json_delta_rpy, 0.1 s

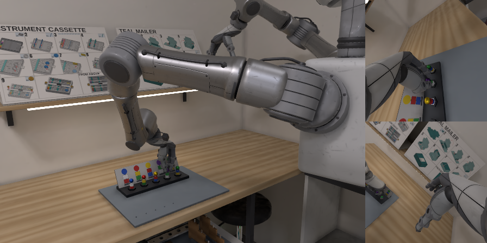R 545 -139 452, 0 0 -100, 100 0 0, 104, tips 9 -10 133, 25 112 135, 7 113 135, -11 113 131. L 630 91 62, 1 1 -100, -21 98 0, 6, tips 17 -40 134, 26 -61 135, 6 -63 135, -12 -47 60. Base. Camera -158 824 497, 67 -70 -23, -73 -69 -2

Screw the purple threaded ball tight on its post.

{"left": {"position": {"x": 0.6, "y": 0.0, "z": 0.1}, "rotation": {"roll": -0.2, "pitch": -0.1, "yaw": -12.0}, "grip": 0.00}}
